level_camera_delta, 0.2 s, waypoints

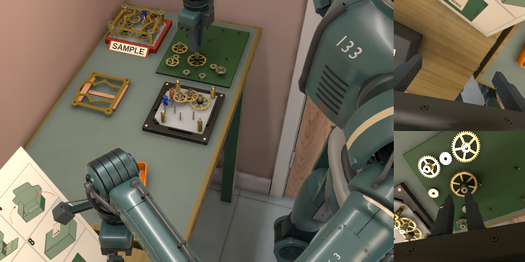R 11 866 1118, 2 100 -2, 48 1 88, 18. L -112 803 464, 0 100 0, 3 0 100, 110. Base. Camera 940, 1 73 68, 100 -1 0

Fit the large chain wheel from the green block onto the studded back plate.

R503511507500500500500 L500500500 B500500500
